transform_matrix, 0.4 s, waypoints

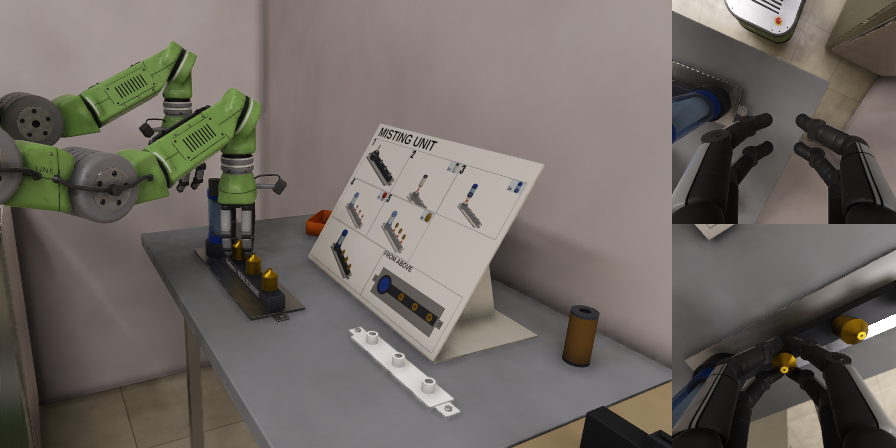R 520 54 54, 0 0 -100, -43 -90 0, 0, tips 18 -8 147, 18 8 147, -18 9 148, -18 -8 148. L 472 303 130, 0 0 -100, -36 93 0, 25, tips 19 20 146, 18 -21 147, -18 -20 147, -18 20 146. Base. Camera 203 -899 418, 46 84 -30, 88 -47 4
right matrix: 0.904 -0.428 0.004 0.520 -0.428 -0.904 -0.004 0.054 0.005 0.002 -1.000 0.054; gripper: 0.000; thumb: 0.018 -0.008 0.147; index: 0.018 0.008 0.147; middle: -0.018 0.009 0.148; ring: -0.018 -0.008 0.148
left matrix: -0.932 -0.362 0.002 0.472 -0.362 0.932 -0.001 0.303 -0.001 -0.002 -1.000 0.130; gripper: 0.025; thumb: 0.019 0.020 0.146; index: 0.018 -0.021 0.147; middle: -0.018 -0.020 0.147; ring: -0.018 0.020 0.146
base: 0.000 0.000 0.000

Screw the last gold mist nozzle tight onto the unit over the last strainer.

right matrix: 0.840 -0.542 0.009 0.520 -0.542 -0.840 -0.001 0.054 0.008 -0.004 -1.000 0.053; thumb: 0.018 0.005 0.140; index: 0.018 -0.009 0.138; middle: -0.018 -0.011 0.137; ring: -0.018 0.011 0.137
left matrix: -0.932 -0.362 0.002 0.472 -0.362 0.932 -0.001 0.302 -0.001 -0.002 -1.000 0.130; index: 0.018 -0.020 0.147; ring: -0.018 0.019 0.147
